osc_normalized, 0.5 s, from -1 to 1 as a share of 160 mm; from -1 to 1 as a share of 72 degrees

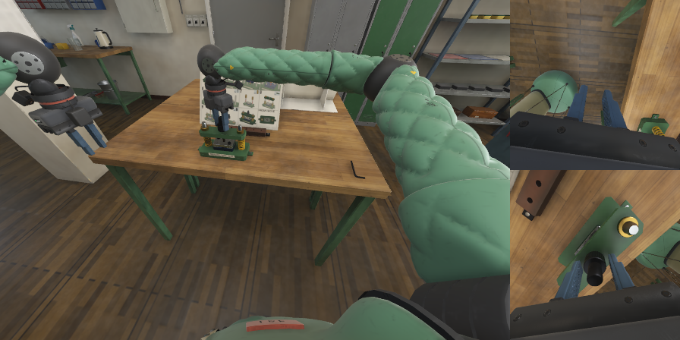R 753 -18 989, 0 0 -100, -84 -54 0, 44. L 623 340 1031, 0 0 -100, 86 -50 0, 26. Camera 143 -15 1314, 71 -16 -69, -21 -98 0

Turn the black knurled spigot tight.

[-0.002, -0.001, 0.001, 0.001, 0.004, 0.785, 0.21, 0.002, 0.000, -0.001, 0.000, 0.000, 0.000, 0.53]
